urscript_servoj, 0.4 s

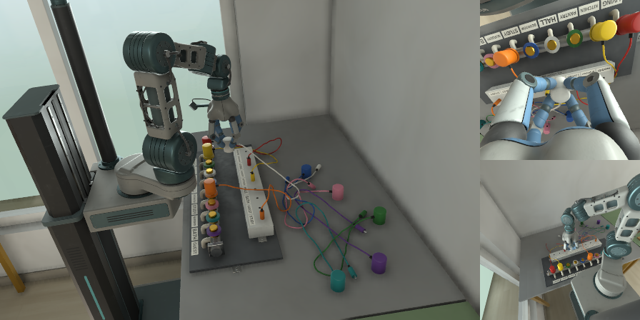R joints 42 -94 -7 128 2 58 22, 353 98 172, 2 0 -100, 87 48 1, 27, tips 0 -22 156, 22 0 157, 0 25 157, -24 0 157. Torso joints 585. Base. Camera 291 -1046 782, 7 85 -52, 98 -14 -10
servoj([0.7327, -1.6446, -0.1222, 2.2359, 0.0298, 1.0193, 0.3806])
rq_move(212)
set_thumb([0.000, -0.022, 0.156])
set_index([0.022, 0.000, 0.157])
set_middle([0.000, 0.025, 0.157])
set_ring([-0.024, 0.000, 0.157])
set_torso([0.585])
set_base([0.000, 0.000, 0.0000])

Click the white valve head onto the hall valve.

servoj([0.7891, -1.9229, -0.1696, 2.4115, 0.0056, 0.9017, 0.3784])
rq_move(234)
set_thumb([0.000, 0.010, 0.136])
set_index([-0.022, 0.000, 0.121])
set_middle([0.000, -0.022, 0.121])
set_ring([0.023, 0.000, 0.120])
set_torso([0.583])
set_base([0.000, 0.000, -0.0001])
